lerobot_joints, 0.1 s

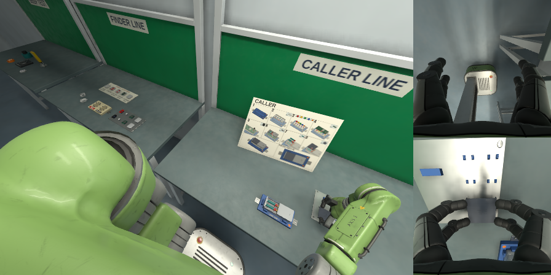R joints 19 -7 52 58 133 130 -65, 488 -336 19, 1 0 -100, -100 0 -1, 45, tips 18 -32 132, 18 29 131, -18 29 131, -18 -31 131. L joints 93 -21 77 54 56 -143 137, 62 596 96, 0 0 -100, 99 -11 0, 126, tips 18 74 147, 18 -74 147, -18 -74 147, -18 74 147. Torso joints 709. Base. Camera 96 40 749, 53 33 -78, 52 -85 0
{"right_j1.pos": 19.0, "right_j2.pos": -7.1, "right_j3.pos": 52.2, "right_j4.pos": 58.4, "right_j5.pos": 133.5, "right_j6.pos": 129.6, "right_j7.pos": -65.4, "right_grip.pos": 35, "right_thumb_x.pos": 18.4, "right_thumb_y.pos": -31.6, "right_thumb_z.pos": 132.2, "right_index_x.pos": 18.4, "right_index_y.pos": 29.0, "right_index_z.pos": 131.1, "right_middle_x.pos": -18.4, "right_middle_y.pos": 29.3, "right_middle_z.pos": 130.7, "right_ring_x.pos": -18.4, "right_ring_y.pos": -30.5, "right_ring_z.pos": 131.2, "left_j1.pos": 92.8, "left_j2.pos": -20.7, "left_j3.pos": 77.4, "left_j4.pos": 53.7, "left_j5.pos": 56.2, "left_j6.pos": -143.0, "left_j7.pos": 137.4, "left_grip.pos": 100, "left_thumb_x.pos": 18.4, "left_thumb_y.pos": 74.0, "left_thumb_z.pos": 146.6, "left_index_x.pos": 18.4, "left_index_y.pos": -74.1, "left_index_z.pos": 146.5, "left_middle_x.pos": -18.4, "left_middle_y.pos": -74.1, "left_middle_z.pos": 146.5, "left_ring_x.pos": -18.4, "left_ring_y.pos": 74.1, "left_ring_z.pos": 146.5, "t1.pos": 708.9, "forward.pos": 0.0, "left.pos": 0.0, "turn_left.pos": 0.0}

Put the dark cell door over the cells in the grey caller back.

{"right_j1.pos": 17.6, "right_j2.pos": -10.9, "right_j3.pos": 59.4, "right_j4.pos": 59.3, "right_j5.pos": 128.1, "right_j6.pos": 137.4, "right_j7.pos": -69.3, "right_grip.pos": 24, "right_thumb_x.pos": 18.4, "right_thumb_y.pos": -25.9, "right_thumb_z.pos": 130.9, "right_index_x.pos": 18.4, "right_index_y.pos": 19.9, "right_index_z.pos": 127.0, "right_middle_x.pos": -18.4, "right_middle_y.pos": 20.2, "right_middle_z.pos": 127.9, "right_ring_x.pos": -18.4, "right_ring_y.pos": -19.7, "right_ring_z.pos": 127.3, "left_j1.pos": 92.8, "left_j2.pos": -20.6, "left_j3.pos": 77.3, "left_j4.pos": 53.6, "left_j5.pos": 56.2, "left_j6.pos": -143.0, "left_j7.pos": 137.3, "left_grip.pos": 100, "left_thumb_x.pos": 18.4, "left_thumb_y.pos": 74.0, "left_thumb_z.pos": 146.6, "left_index_x.pos": 18.4, "left_index_y.pos": -74.1, "left_index_z.pos": 146.5, "left_middle_x.pos": -18.4, "left_middle_y.pos": -74.1, "left_middle_z.pos": 146.5, "left_ring_x.pos": -18.4, "left_ring_y.pos": 74.1, "left_ring_z.pos": 146.5, "t1.pos": 708.9, "forward.pos": 0.0, "left.pos": 0.0, "turn_left.pos": 0.0}
